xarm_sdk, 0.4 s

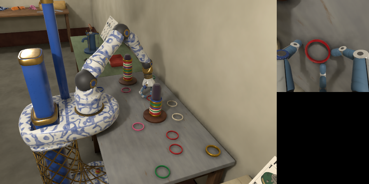R 506 206 6, 7 -16 -99, -38 91 -17, 73, tips 0 -70 147, 27 16 133, -27 16 133. Base. Camera -9 -990 837, 29 80 -52, 95 -33 2
arm.set_servo_cartesian([506.1, 206.0, 6.3, -170.2, 0.0, -157.4])
arm.set_gripper_position(436)
arm.move_thumb(0.0, -70.5, 146.6)
arm.move_index(27.3, 15.8, 132.7)
arm.move_middle(-27.0, 15.6, 132.8)
base.move(0.0, 0.0, 0.0)

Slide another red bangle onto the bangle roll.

arm.set_servo_cartesian([506.1, 206.4, 4.2, -170.2, 0.1, -157.4])
arm.set_gripper_position(435)
arm.move_thumb(0.0, -70.7, 146.6)
arm.move_index(27.4, 15.8, 132.8)
arm.move_middle(-26.6, 16.0, 132.4)
